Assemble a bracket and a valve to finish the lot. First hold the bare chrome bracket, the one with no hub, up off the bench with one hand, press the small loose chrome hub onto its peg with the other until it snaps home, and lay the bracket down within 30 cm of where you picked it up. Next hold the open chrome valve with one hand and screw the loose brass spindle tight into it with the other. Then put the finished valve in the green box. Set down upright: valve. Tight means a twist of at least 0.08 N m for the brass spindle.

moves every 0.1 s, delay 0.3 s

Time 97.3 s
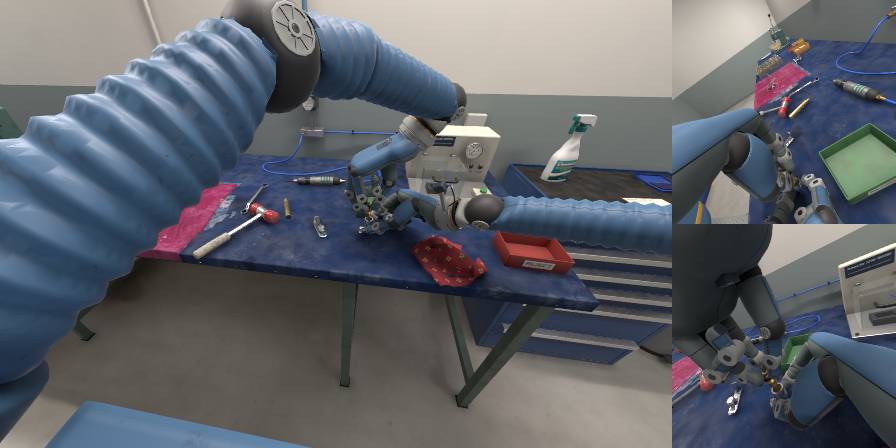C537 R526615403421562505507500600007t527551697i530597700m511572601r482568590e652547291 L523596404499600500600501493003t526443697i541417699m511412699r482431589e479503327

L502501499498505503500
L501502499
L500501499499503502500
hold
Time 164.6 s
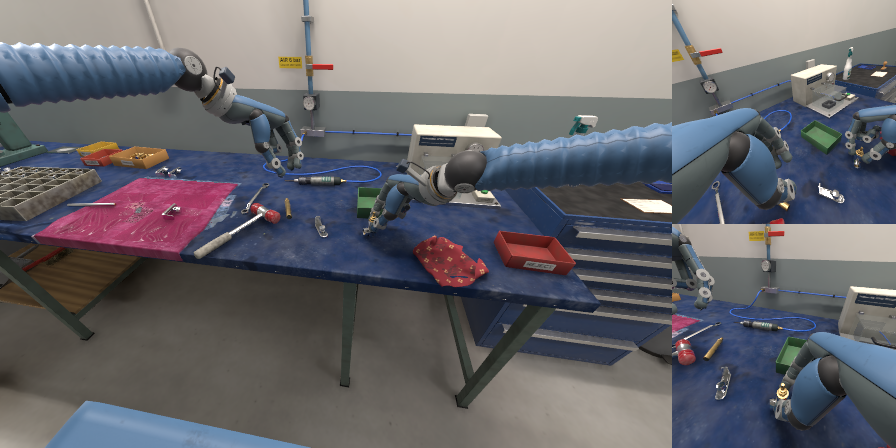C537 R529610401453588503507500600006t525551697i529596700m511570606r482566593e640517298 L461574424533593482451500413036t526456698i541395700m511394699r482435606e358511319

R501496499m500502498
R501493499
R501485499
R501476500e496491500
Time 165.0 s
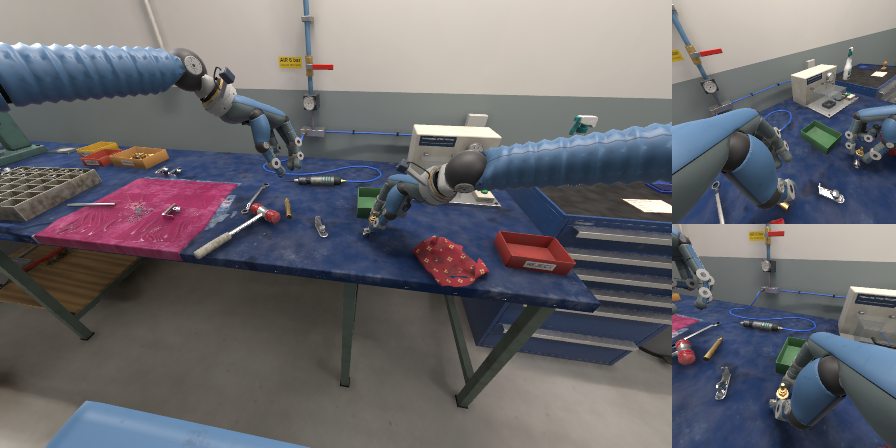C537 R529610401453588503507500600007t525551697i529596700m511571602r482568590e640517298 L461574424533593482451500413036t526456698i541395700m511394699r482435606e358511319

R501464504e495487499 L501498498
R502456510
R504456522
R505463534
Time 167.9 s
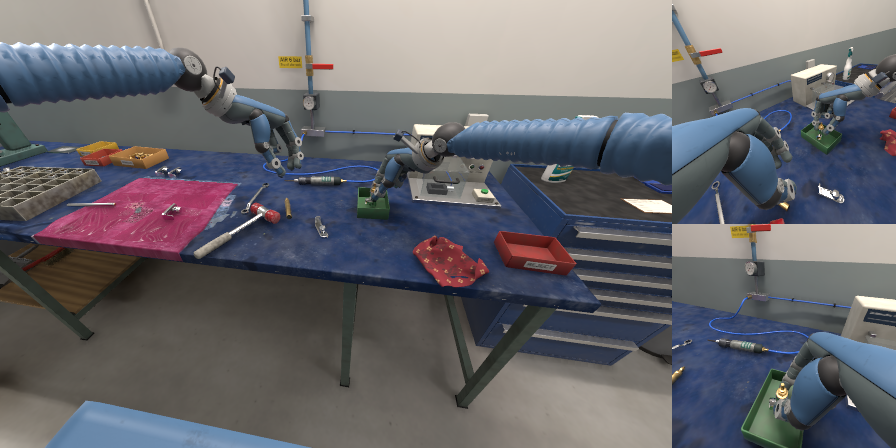C537 R534608442453588503507500600007t526551698i529596700m511572601r482568590e622527313 L461574423533593482451500413036t526456698i541395700m511394699r482435606e358511319

R501502498
hold
hold
Rt504517495i503483495
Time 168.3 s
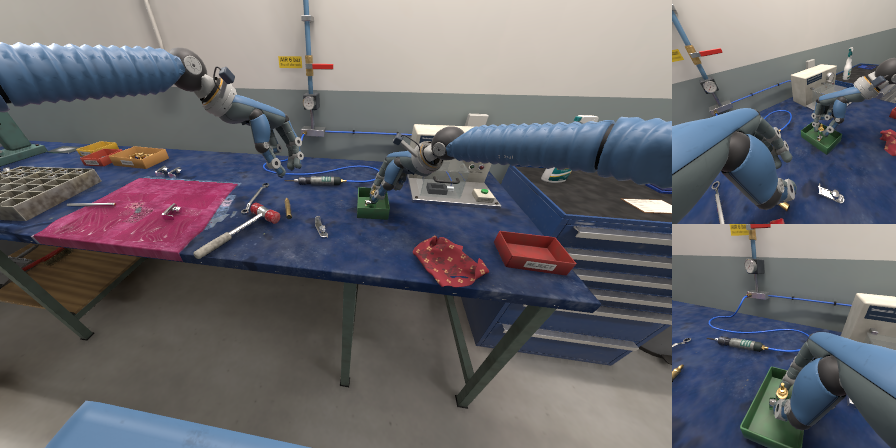C537 R534609442453588503507500600007t527551698i529596700m511572601r482568590e622528313 L461574423533593482451500413036t526456698i541395700m511394699r482435606e358511319

Rt501506499i501494499
Rt500499500i500501500
Rt500498500i500502500
Rt500497500i499503500
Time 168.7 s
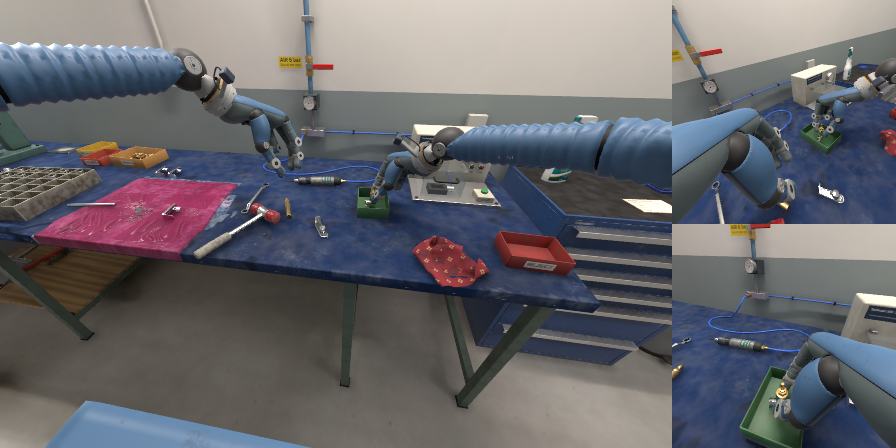C537 R534609442453588503507500600008t527551698i529597700m511572601r482568590e622528313 L461574423533593482451500413036t526456698i541395700m511394699r482435606e358511319

Rt500496500i499503500
Rt500492500i499509499m500497506r500498507
R501498498t500495500m500499505r500496510
Ri499506500m500499511r500496511
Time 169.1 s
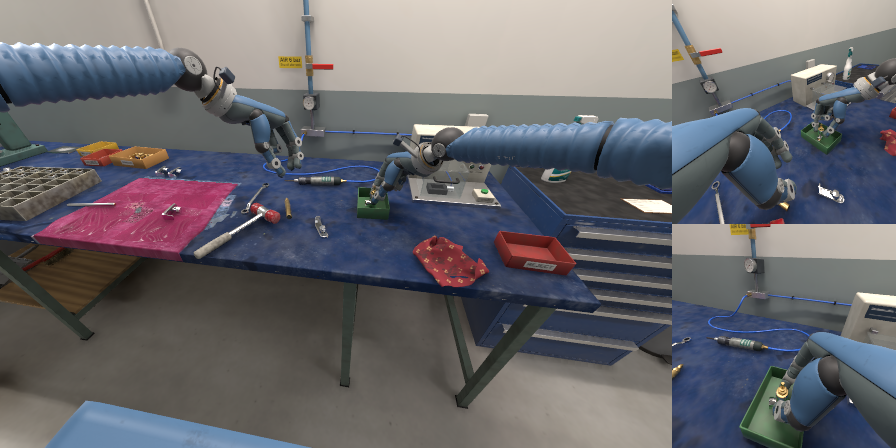C537 R534610441453588503507500600013t527547698i529600700m511572601r482568590e622528313 L461574423533593482451500413036t526456698i541395700m511394699r482435606e358511319

Rm500500507r500499509
hold
Rm499500504r500501503
Rr500500502
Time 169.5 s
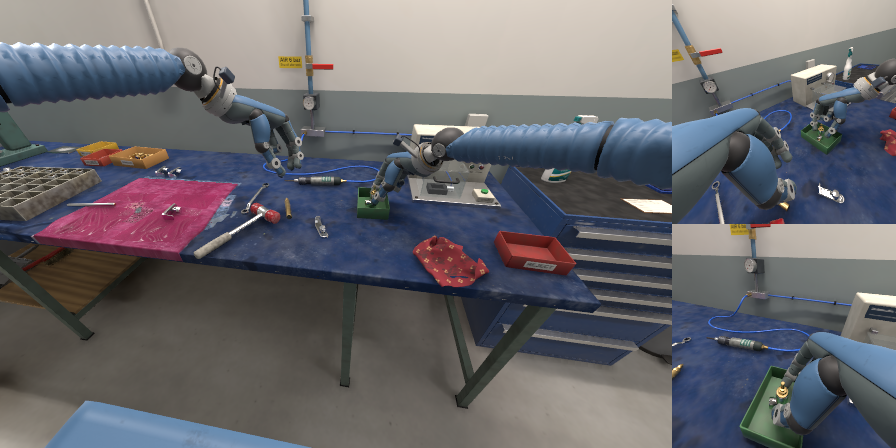C537 R534610442453588503507500600022t527542698i528609700m511570612r482564603e622528313 L461574423533593482451500413036t526456698i541395700m511394699r482435606e358511319

Rm500500504
Rm500500504
hold
Rm500501503
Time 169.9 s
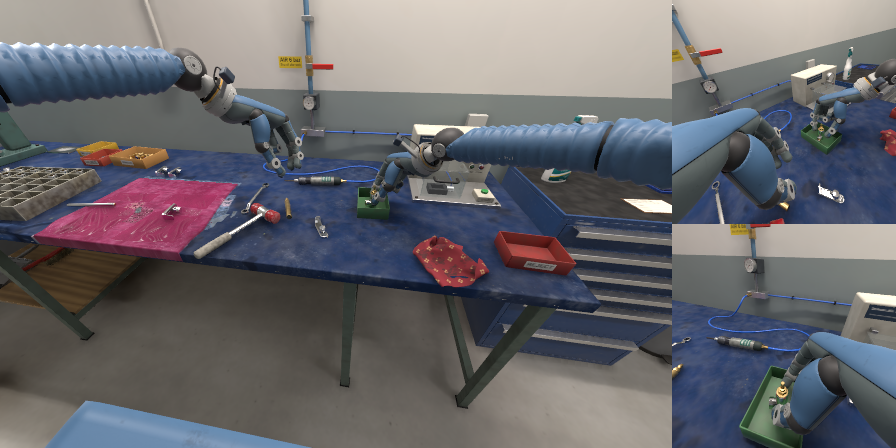C537 R534610442453588503507500600022t527542698i528609700m511570616r482565606e622528313 L461574423533593482451500413036t526456698i541395700m511394699r482435606e358511319

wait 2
R500496498
R501492498
R501486498
R503479498
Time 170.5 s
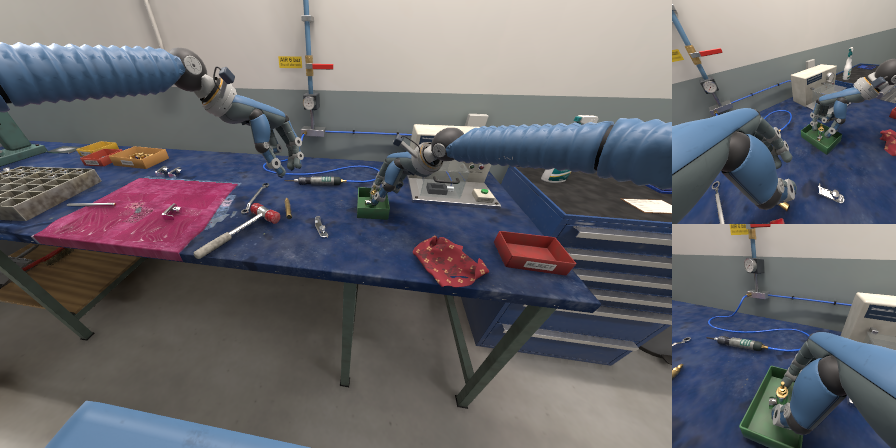C537 R534610442453588503507500600022t527542698i528609700m511570620r482565607e622528313 L461574423533593482451500413036t526456698i541395700m511394699r482435606e358511319

R504470498
R506461497
R510453493
R516449487
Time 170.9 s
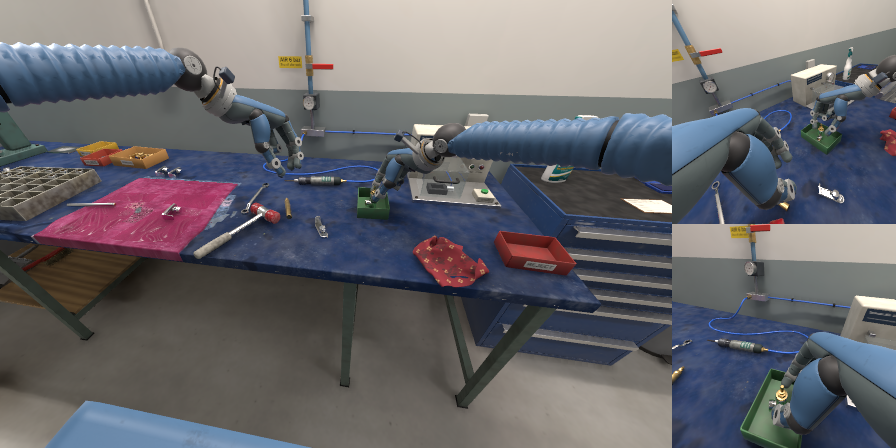C537 R535605441453588504507500600022t527542698i528609700m511570620r482565607e623526313 L461574423533593482451500413036t526456698i541395700m511394699r482435606e358511319

R524451478
R532455470
R539461463
R542465459
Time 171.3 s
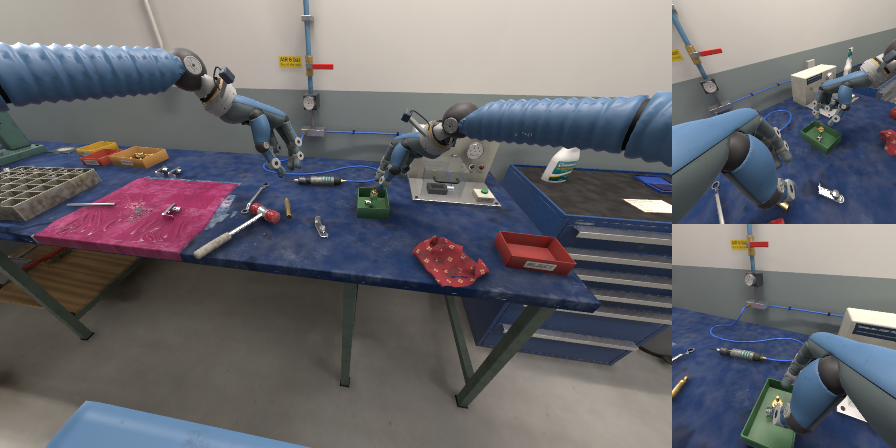C537 R539591439453588504508499600022t527542698i528609700m511570620r482565607e627520308 L461574423533593482451500413036t526456698i541395700m511394699r482435606e358511319

R541469459
R537473463
R529479471
R521485479
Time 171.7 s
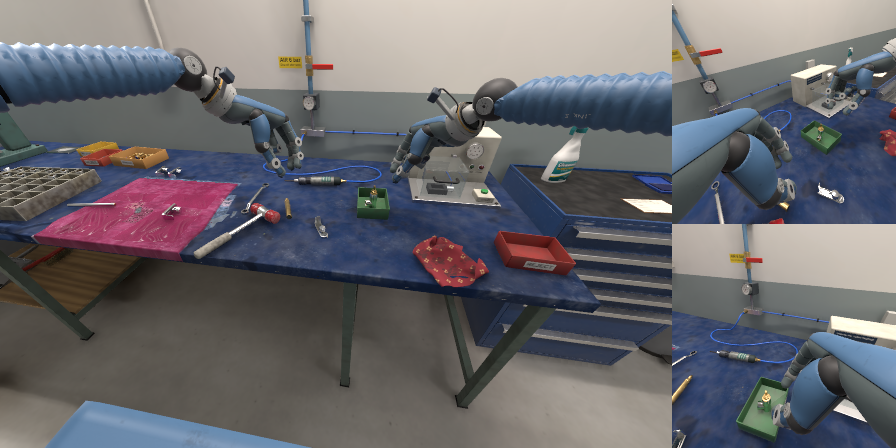C537 R550580428453588505508498600022t527542698i528609700m511570620r482565607e639514297 L461574423533593482451500413036t526456698i541395700m511394699r482435606e358511319

R512492488
hold
hold
hold
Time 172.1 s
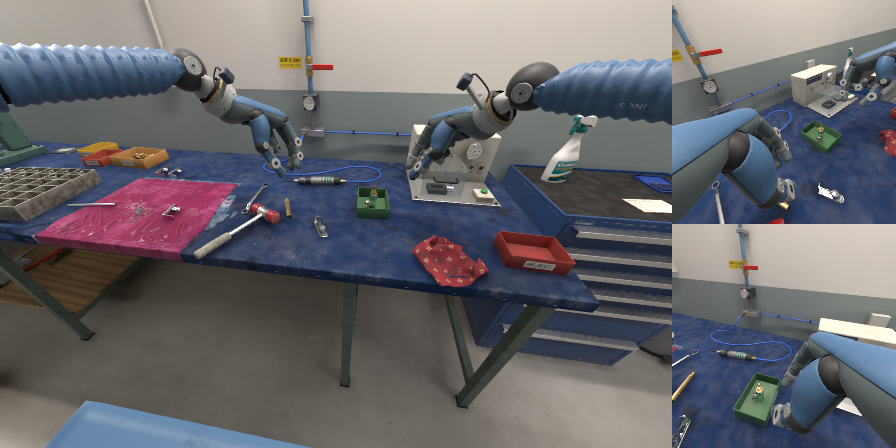C537 R557574421453588505508498600022t527542698i528609700m511570620r482565607e646512291 L461574423533593482451500413036t526456698i541395700m511394699r482435606e358511319

hold
hold
hold
R501498498
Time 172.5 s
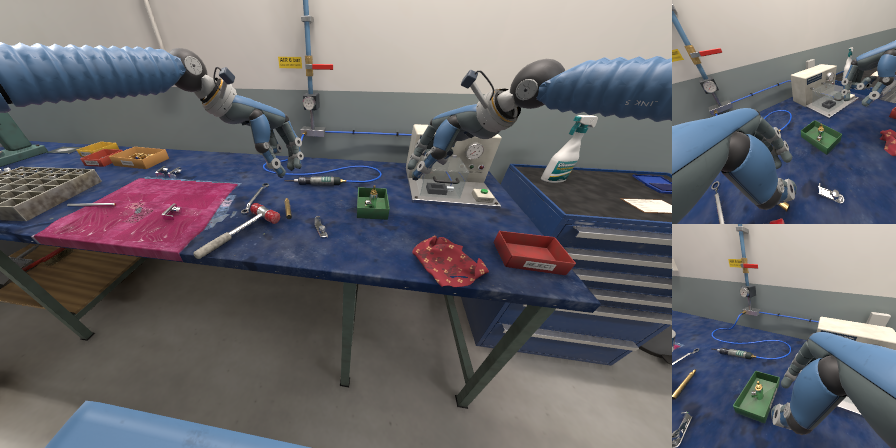C537 R558574420453588504507500600022t527542698i528609700m511570620r482565607e647513290 L461574423533593482451500413036t526456698i541395700m511394699r482435606e358511319

hold
hold
hold
hold
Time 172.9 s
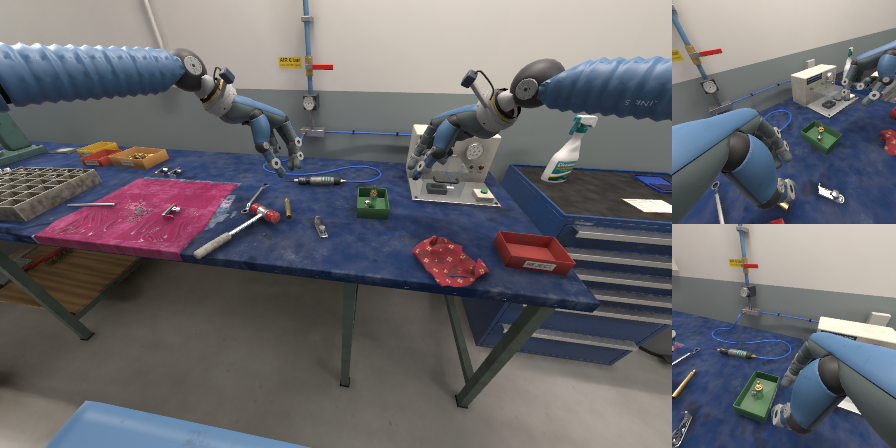C537 R558574420453588503507500600022t527542698i528609700m511570620r482565607e647513290 L461574423533593482451500413036t526456698i541395700m511394699r482435606e358511319

hold
hold
hold
hold
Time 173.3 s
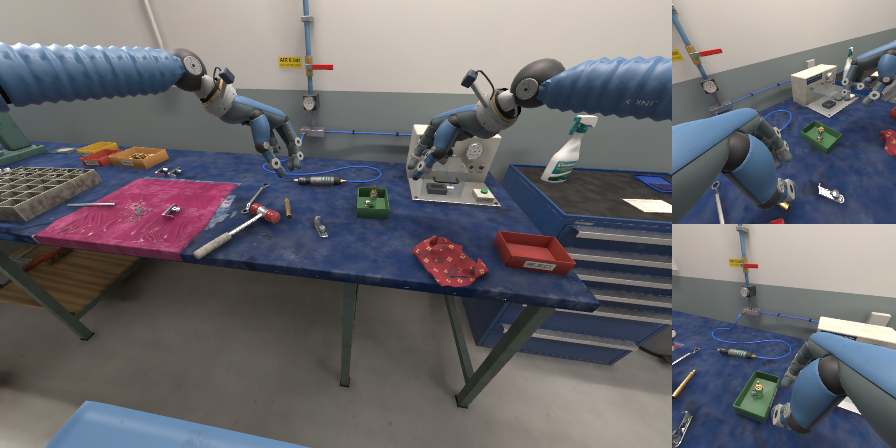C537 R559574420453588503507500600022t527542698i528609700m511570620r482565607e647513290 L461574423533593482451500413036t526456698i541395700m511394699r482435606e358511319

done
